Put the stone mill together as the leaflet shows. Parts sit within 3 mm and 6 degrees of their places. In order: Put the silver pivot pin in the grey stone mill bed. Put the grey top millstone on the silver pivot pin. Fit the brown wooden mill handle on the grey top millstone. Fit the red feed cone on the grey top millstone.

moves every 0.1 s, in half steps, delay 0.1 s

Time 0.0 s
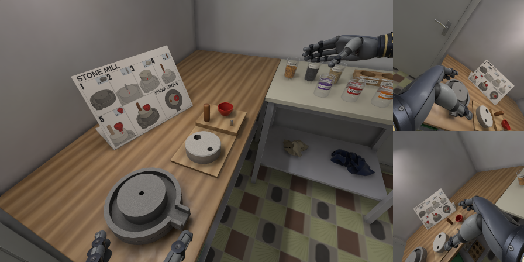C540 R587558396408534482482502598096t515488623i521606624m504606625r487607622l472604602e672601339 L479569274503530595600491499096t515512623i521394624m504394625r487393622l472396602e549611195

hold
B504500506
B513500521
R496500500 L497502498 B523501539
R488502500 B529501551
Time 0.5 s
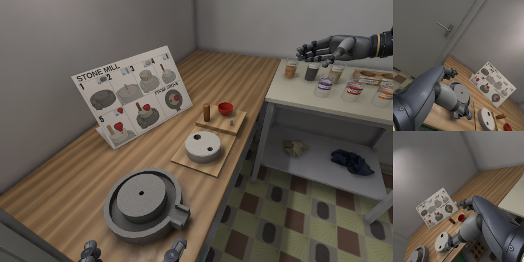C540 R569558395409534475474502597096t515488623i521606624m504606625r487607622l472604602e661601343 L472569264495530595599491508096t515512623i521394624m504394625r487393622l472396602e548611192

B529501549
B523501538
B512500521
hold
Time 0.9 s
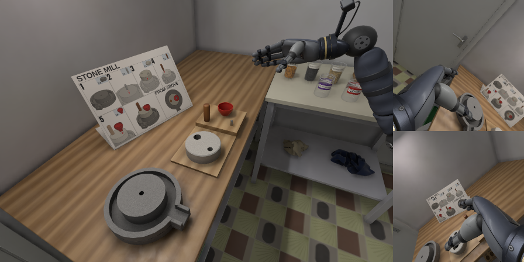C540 R546558391413535466465502594096t515488623i521606624m504606625r487607622l472604602e641601350 L462570251486530594598491517096t515512623i521394624m504394625r487393622l472396602e546611186

R511498501 L507494504
hold
L497502501
hold
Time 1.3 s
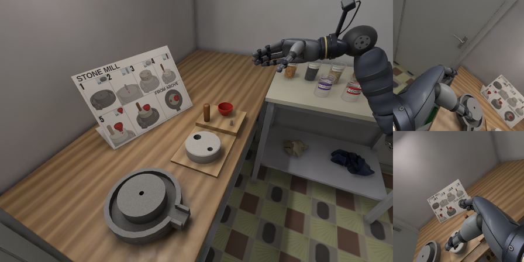C540 R548558391412534467465502594096t515488623i521606624m504606625r487607622l472604602e641601350 L463569252487530594598491517096t515512623i521394624m504394625r487393622l472396602e546611187

hold
hold
hold
Ri499500500m500490500r500497501
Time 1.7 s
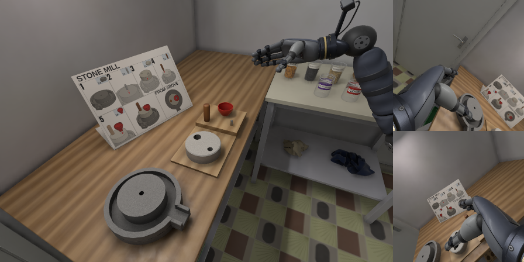C540 R548558391412534467465502594096t515488623i521606624m504606625r487607622l472604602e641601350 L463569252487530594598491517096t515512623i521394624m504394625r487393622l472396602e546611187

Ri497500500m500466493r500476499l501488505
Ri495500500m501446471r501442481l505457504
Ri495500500m502453457r502441455l507438480
Rm501475463r503465451l505452456
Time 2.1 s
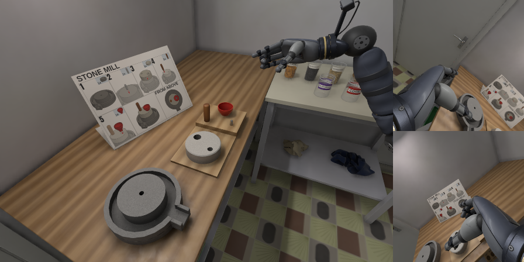C540 R548558391412534467465502594075t515488623i516605624m505551597r489548601l476558604e641601350 L463569252487530594598491517096t515512623i521394624m504394625r487393622l472396602e546611187

Rm501493481l502480459
Rm501498493l500499478
Rm500500495l500502494
Rr500501496l501501496
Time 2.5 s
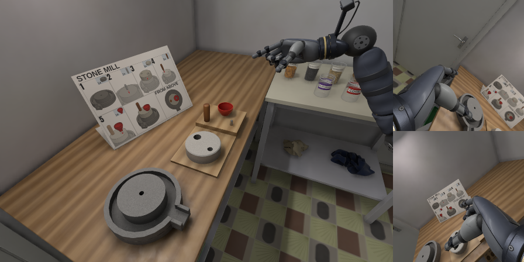C540 R548558391412534467465502594072t515488623i515605624m506544576r490540570l478539562e641601350 L463569252487530594598491517096t515512623i521394624m504394625r487393622l472396602e546611187

Rm500500498
Rr500500498
Rr500500499
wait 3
R495514504502504492500t500508502i500486502
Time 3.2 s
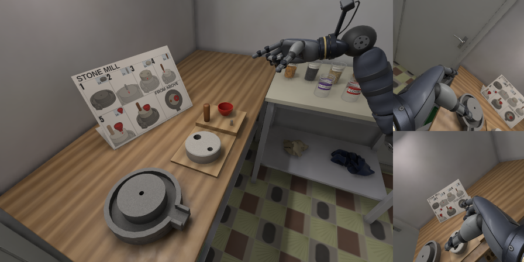C540 R548558391412534467465502594072t515488623i515605624m506544575r490540566l479539559e641601350 L463569252487530594598491517096t515512623i521394624m504394625r487393622l472396602e546611187

R490532510503510483500t500512502i500483502
R486546513502514476500t500511501i500485501
R484554516504516472500t500510500i500489500
R483556518506516469500t500509500i500490500
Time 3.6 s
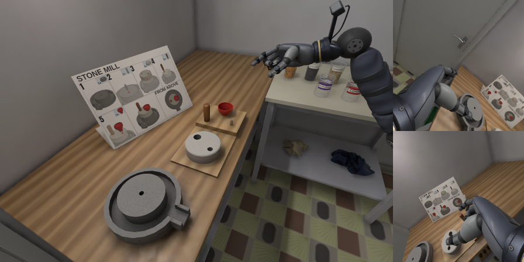C540 R546566394416547474473505596051t515500625i515587626m506544574r490540566l479539559e643598352 L463569252487530594598491517096t515512623i521394624m504394625r487393622l472396602e546611187

R481558517504518468500t500510500i500489500
R480560519504518468500t500510500i500496500
R480560519504518468500t500509500i500495500
R481558517504518468500t500509500
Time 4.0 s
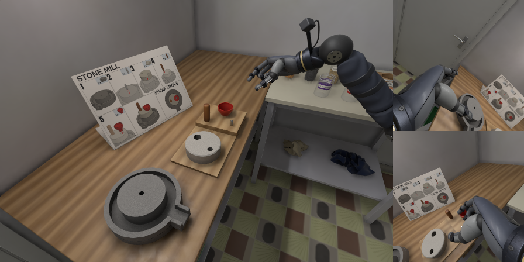C540 R542580399427567486487506599033t515512625i515577626m506544574r490540566l479539559e641594359 L463569252487530594598491517096t515512623i521394624m504394625r487393622l472396602e546611187

R479558516506518469500t500506499i501488498m500500499r500500499
R479560516506518469500t500500499i500499500m500500499r500500499e475470548
R479560516504518468500t500501500m500500501r499500500
R482558515504516468500m500500501r500500501
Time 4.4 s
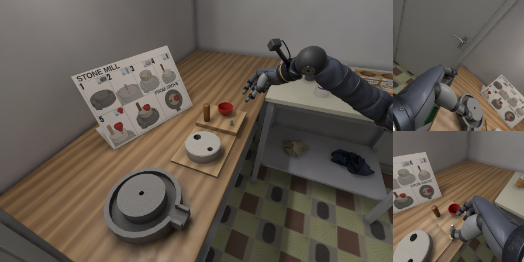C540 R538594403444583498502504600024t515518624i515571625m506543574r490540566l479539559e636588369 L463569252487530594598491517096t515512623i521394624m504394625r487393622l472396602e546611187

R483554513504514472500
R490548510504510481500
R495540504501506489500
R499524502e497496505
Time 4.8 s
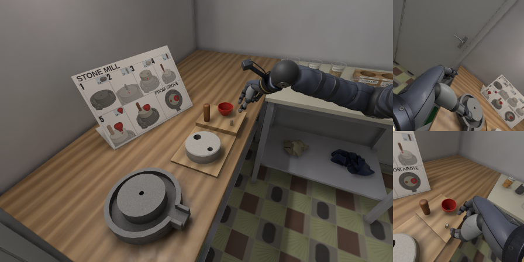C540 R536607406460592505513500599024t515519625i515574626m506543575r490540567l479539559e630586375 L463569252487530594598491517096t515512623i521394624m504394625r487393622l472396602e546611187

R500510500
hold
hold
hold
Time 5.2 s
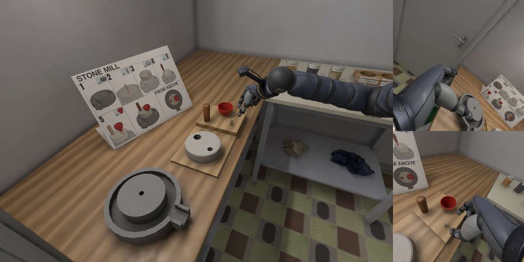C540 R535608406460592505513500599024t515519625i515574626m506543575r490540567l479539559e630585375 L463569252487530594598491517096t515512623i521394624m504394625r487393622l472396602e545611187

R491518500t500506500i500494500
R483538502
R480546503t500506500i500494500
R481544501t500505499i500494499m500500499r500500499
